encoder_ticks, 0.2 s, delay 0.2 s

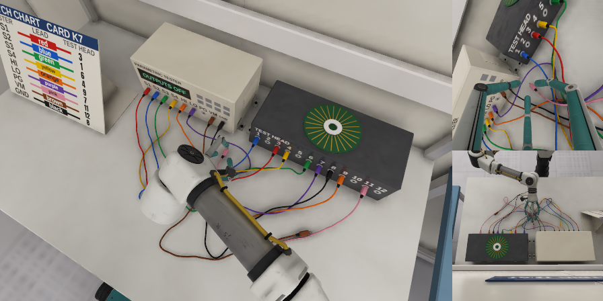R joints 113 47 -101 117 -125 72 78, 659 -130 79, 72 0 -69, -69 0 -72, 36, tips 0 -24 199, 21 12 200, -21 12 199. Torso joints 253. Base. Camera 386 -288 724, 40 21 -89, 47 -88 0
3330,2580,902,3381,620,2870,2936,36,0,-24,199,21,12,200,-21,12,199,253,0,0,2048

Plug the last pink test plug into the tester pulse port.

3303,2610,888,3404,574,2831,2928,36,0,-23,200,21,12,200,-21,12,200,253,0,0,2048
